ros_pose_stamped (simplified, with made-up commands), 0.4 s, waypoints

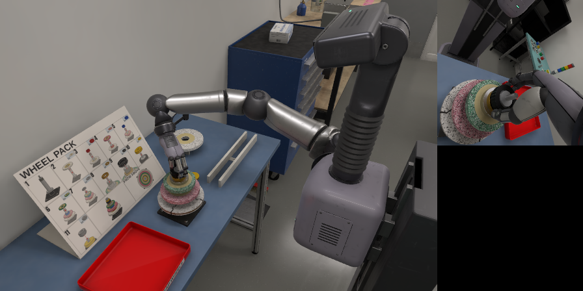R 511 -32 175, 0 0 -100, -82 58 0, 47, tips 14 10 105, 21 69 105, 6 70 106, -9 37 47. Base. Camera 49 566 806, 38 -71 -59, -88 -47 0
pose: {position: {x: 0.5110, y: -0.0322, z: 0.1750}, orientation: {x: -0.459, y: 0.889, z: 0.002, w: 0.001}}
gripper: {position: 0.0472}
thumb: {thumb_x: 0.0137, thumb_y: 0.0100, thumb_z: 0.1046}
index: {index_x: 0.0215, index_y: 0.0691, index_z: 0.1053}
middle: {middle_x: 0.0056, middle_y: 0.0703, middle_z: 0.1059}
ring: {ring_x: -0.0089, ring_y: 0.0366, ring_z: 0.0468}
base: {forward: 0.0000, left: 0.0000, turn_left: 0.000}

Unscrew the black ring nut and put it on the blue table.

pose: {position: {x: 0.5121, y: -0.0316, z: 0.1742}, orientation: {x: -0.076, y: 0.997, z: -0.001, w: 0.000}}
gripper: {position: 0.0625}
thumb: {thumb_x: 0.0126, thumb_y: 0.0015, thumb_z: 0.1046}
index: {index_x: 0.0205, index_y: 0.0772, index_z: 0.1053}
middle: {middle_x: 0.0057, middle_y: 0.0762, middle_z: 0.1055}
ring: {ring_x: -0.0089, ring_y: 0.0346, ring_z: 0.0518}
base: {forward: 0.0001, left: 0.0000, turn_left: 0.000}
